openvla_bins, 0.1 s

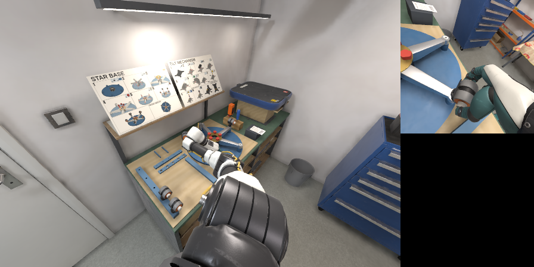R 78 127 935, 1 65 76, 99 8 -8, 59, tips 15 8 124, 25 81 125, 5 84 125, -10 43 56, -22 42 51. Base. Head -65 38. Camera 813, 0 -79 -61

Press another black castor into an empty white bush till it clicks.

128 128 128 128 128 128 167 128 126 128 128 130 128 128 130 128 128 128 128 128 128 128 128 128 128 128 128
